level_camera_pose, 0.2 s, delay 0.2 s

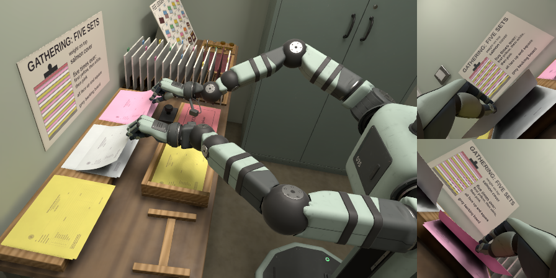R -130 529 844, -69 71 10, -71 -70 11, 0, tips 13 32 106, 14 44 106, 5 37 57, -8 34 51. L -155 508 615, -73 67 12, 67 74 -6, 0, tips 12 -34 105, 14 -46 106, 5 -37 58, -8 -35 51. Base. Camera 610, 7 63 78, 99 -11 0
R468632461431571510429430511000t500500500i500500500m500500500r500500500 L461627404427567512567574494000t500500500i500500500m500500500r500500500 B500500500

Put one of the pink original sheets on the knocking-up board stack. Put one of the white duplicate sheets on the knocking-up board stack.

Rt500510497i501494498m500500501 L470609403417555513556583508000t501493498i501509497m500500501
